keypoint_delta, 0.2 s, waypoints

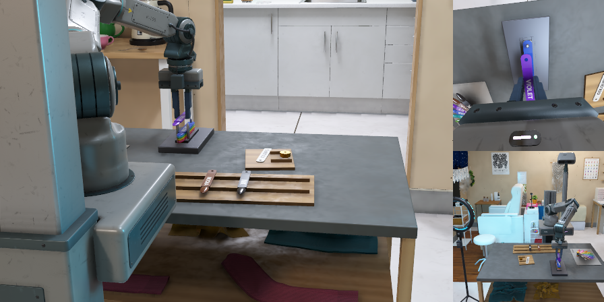R -128 419 1667, 0 100 0, 98 0 -20, 19. Base. Camera 508, -1 30 95, 100 2 0

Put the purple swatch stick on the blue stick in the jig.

R505501513509500498492500502 B500500500
